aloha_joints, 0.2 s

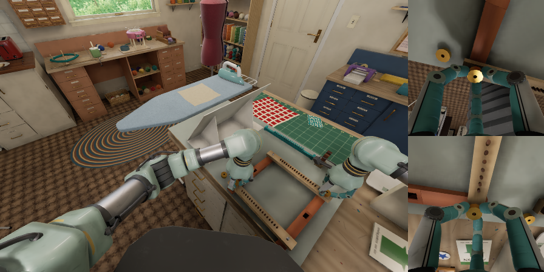R joints 47 65 -54 100 107 -107 131, 441 -428 964, 0 0 -100, 38 -92 0, 21, tips 0 -21 146, 15 7 145, -13 12 145. L joints 55 -2 -67 88 105 -139 -141, 440 -82 964, 1 0 -100, 0 -100 0, 21, tips 0 19 146, 18 -11 146, -15 -7 145. Torso joints 504. Base. Head 7 44. Camera 107 6 1542, 71 8 -70, 11 -99 0
[0.967, -0.034, -1.169, 1.535, 1.832, -2.424, -2.460, 0.15, 0.000, 0.019, 0.146, 0.018, -0.011, 0.146, -0.015, -0.007, 0.145, 0.816, 1.131, -0.945, 1.739, 1.860, -1.875, 2.291, 0.15, 0.000, -0.021, 0.146, 0.015, 0.007, 0.145, -0.013, 0.012, 0.145, 0.504, 0.000, 0.000, 0.000, 0.114, 0.775]

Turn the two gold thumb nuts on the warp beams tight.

[0.936, -0.048, -1.128, 1.529, 1.827, -2.479, -2.703, 0.04, 0.000, 0.002, 0.138, 0.003, 0.009, 0.134, 0.002, -0.003, 0.137, 0.829, 1.132, -0.970, 1.733, 1.857, -1.858, 2.536, 0.04, 0.000, -0.004, 0.138, 0.000, 0.001, 0.138, -0.002, -0.011, 0.133, 0.503, 0.000, 0.000, 0.000, 0.114, 0.775]
